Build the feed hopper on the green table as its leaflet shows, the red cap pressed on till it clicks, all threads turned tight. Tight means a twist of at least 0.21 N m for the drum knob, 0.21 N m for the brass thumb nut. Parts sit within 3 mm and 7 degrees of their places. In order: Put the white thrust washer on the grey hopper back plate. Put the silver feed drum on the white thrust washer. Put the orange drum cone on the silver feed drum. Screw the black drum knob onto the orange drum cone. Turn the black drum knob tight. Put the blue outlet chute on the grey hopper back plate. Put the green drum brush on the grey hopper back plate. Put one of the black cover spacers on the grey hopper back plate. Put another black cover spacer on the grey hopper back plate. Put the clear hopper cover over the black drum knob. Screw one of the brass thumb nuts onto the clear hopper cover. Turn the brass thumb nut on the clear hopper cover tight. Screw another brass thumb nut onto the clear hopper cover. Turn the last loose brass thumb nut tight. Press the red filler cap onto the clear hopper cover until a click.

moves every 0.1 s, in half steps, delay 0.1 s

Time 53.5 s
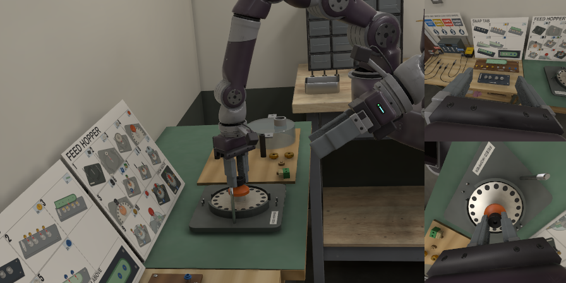C521 R500658591501600500415500447028e528537600 L531594475414551500513522597094e598506506

R499502502500616500500
R499502502499618502500
R499500502499618502500
R499500502500616500500
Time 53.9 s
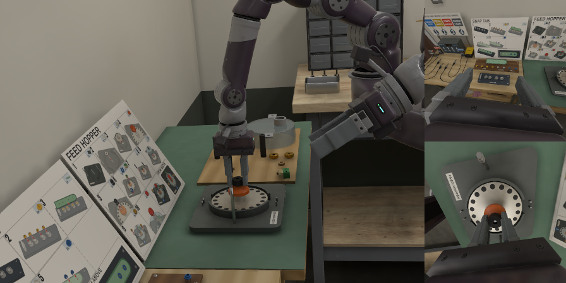C521 R500658591500600500404500527028e528537600 L531594475414551500513522597094e598506506

R499500502500610500500
R499500502500572500500
hold
hold
